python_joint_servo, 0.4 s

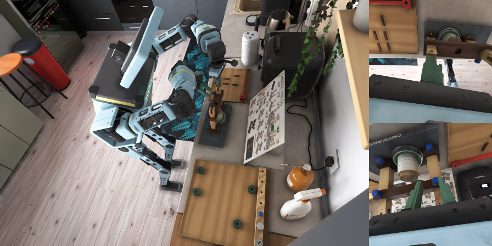R joints 128 -7 -99 104 -111 96 -59, 431 87 1061, 65 -11 -75, 18 98 0, 34. L joints 129 24 -91 89 107 -96 -132, 494 90 1133, 0 0 -100, -32 -95 0, 0. Torso joints 458. Base. Camera 570 -783 2028, -21 55 -81, 98 12 -17
right.servo_j([2.235, -0.117, -1.734, 1.821, -1.936, 1.668, -1.032])
right.gripper.move(0.034)
left.servo_j([2.255, 0.412, -1.593, 1.561, 1.875, -1.679, -2.301])
left.gripper.move(0.000)
torso.move(0.458)
base.move(0.000, 0.000, 0.000)

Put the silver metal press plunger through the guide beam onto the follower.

right.servo_j([2.317, 0.050, -1.701, 2.023, -1.773, 1.699, -0.833])
right.gripper.move(0.046)
left.servo_j([2.293, 0.433, -1.650, 1.531, 1.899, -1.655, -1.989])
left.gripper.move(0.024)
